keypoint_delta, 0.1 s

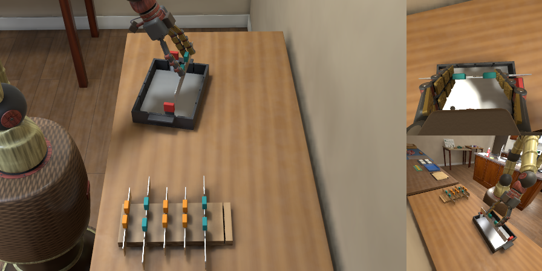R -66 965 1260, 48 87 -8, -18 1 -98, 90. Camera 1121, 0 72 70, 100 1 0

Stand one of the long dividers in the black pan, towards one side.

R500503500498500487503499513
